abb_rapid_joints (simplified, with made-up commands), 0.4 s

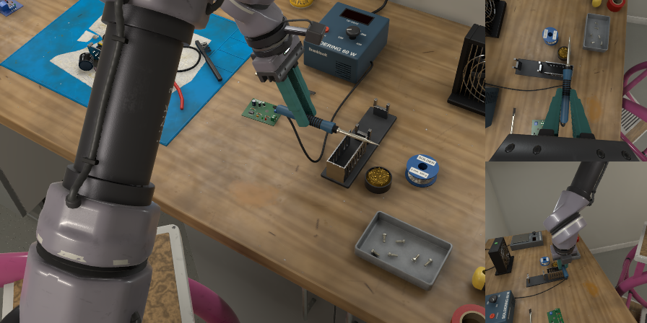R joints -54 42 12 100 -56 61 -62, 564 363 984, 29 -27 -92, -67 -74 0, 15. Camera 383 -348 1763, 6 63 -77, 98 -19 -8
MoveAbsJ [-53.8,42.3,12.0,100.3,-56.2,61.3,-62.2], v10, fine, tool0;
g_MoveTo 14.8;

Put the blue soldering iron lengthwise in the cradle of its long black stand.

MoveAbsJ [-52.9,47.6,9.7,89.2,-51.5,71.3,-59.3], v150, fine, tool0;
g_MoveTo 0.0;
